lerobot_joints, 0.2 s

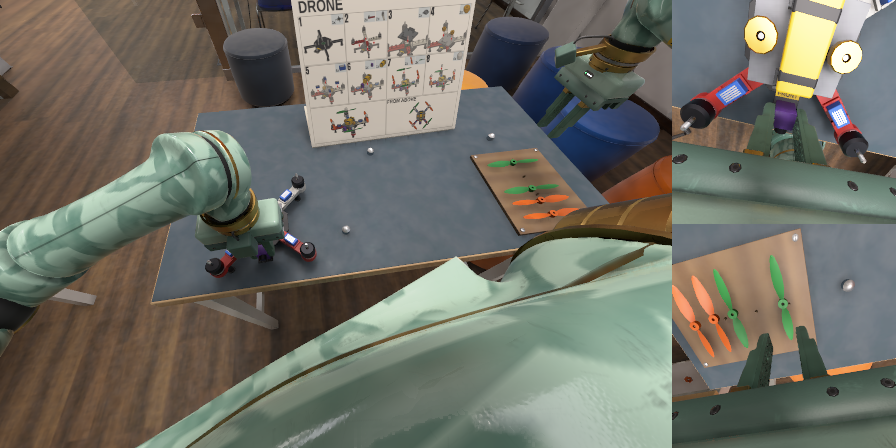R joints 124 105 -101 92 130 -128 -38, 301 -646 118, 0 0 -100, 94 -34 0, 27. L joints 78 14 -77 118 124 -135 -49, 359 10 51, 0 0 -100, -30 -95 0, 21. Torso joints 277. Base. Head -29 60. Camera 150 -32 434, 44 -24 -87, -48 -88 0
{"right_j1.pos": 123.8, "right_j2.pos": 105.4, "right_j3.pos": -100.9, "right_j4.pos": 91.7, "right_j5.pos": 130.0, "right_j6.pos": -128.5, "right_j7.pos": -37.8, "right_grip.pos": 25, "left_j1.pos": 78.2, "left_j2.pos": 14.2, "left_j3.pos": -76.6, "left_j4.pos": 117.5, "left_j5.pos": 124.4, "left_j6.pos": -134.8, "left_j7.pos": -48.5, "left_grip.pos": 19, "t1.pos": 276.7, "forward.pos": 0.0, "left.pos": 0.0, "turn_left.pos": 0.0, "pan.pos": -28.5, "tilt.pos": 60.2}

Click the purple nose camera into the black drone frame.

{"right_j1.pos": 123.8, "right_j2.pos": 105.5, "right_j3.pos": -100.8, "right_j4.pos": 91.8, "right_j5.pos": 130.0, "right_j6.pos": -128.5, "right_j7.pos": -37.8, "right_grip.pos": 25, "left_j1.pos": 78.5, "left_j2.pos": 14.2, "left_j3.pos": -76.5, "left_j4.pos": 117.7, "left_j5.pos": 124.7, "left_j6.pos": -134.7, "left_j7.pos": -48.4, "left_grip.pos": 9, "t1.pos": 276.8, "forward.pos": -0.1, "left.pos": 0.0, "turn_left.pos": 0.0, "pan.pos": -28.4, "tilt.pos": 60.1}
